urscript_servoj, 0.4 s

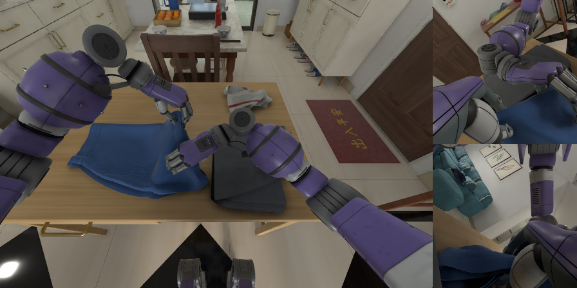R joints 65 18 -47 94 102 -74 -94, 388 109 809, 0 64 -77, -65 59 49, 26, tips 15 26 125, 21 67 125, 4 66 125, -13 66 122. L joints 84 39 -40 100 90 -89 -43, 496 114 888, 0 0 -100, 0 100 0, 1, tips 15 -41 123, 21 -58 126, 4 -57 125, -13 -52 122. Torso joints 347. Base. Head 0 54. Camera 182 0 1216, 58 0 -81, 0 -100 0
servoj([1.1390, 0.3102, -0.8179, 1.6435, 1.7719, -1.2859, -1.6390]) # right
rq_move(187) # right
set_thumb([0.015, 0.026, 0.125]) # right
set_index([0.021, 0.067, 0.125]) # right
set_middle([0.004, 0.066, 0.125]) # right
set_ring([-0.013, 0.066, 0.122]) # right
servoj([1.4626, 0.6813, -0.6903, 1.7429, 1.5634, -1.5539, -0.7447]) # left
rq_move(252) # left
set_thumb([0.015, -0.041, 0.123]) # left
set_index([0.021, -0.058, 0.126]) # left
set_middle([0.004, -0.057, 0.125]) # left
set_ring([-0.013, -0.052, 0.122]) # left
set_torso([0.347])
set_base([0.000, 0.000, 0.0000])
set_head([-0.0004, 0.9507])

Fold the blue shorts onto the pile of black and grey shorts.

servoj([1.1386, 0.3182, -0.8119, 1.6464, 1.7778, -1.2916, -1.6410]) # right
rq_move(227) # right
set_thumb([0.015, 0.034, 0.125]) # right
set_index([0.021, 0.059, 0.125]) # right
set_middle([0.004, 0.058, 0.125]) # right
set_ring([-0.013, 0.057, 0.122]) # right
rq_move(255) # left
set_thumb([0.021, -0.080, 0.100]) # left
set_index([0.019, -0.032, 0.113]) # left
set_middle([0.005, -0.044, 0.119]) # left
set_ring([-0.013, -0.051, 0.121]) # left
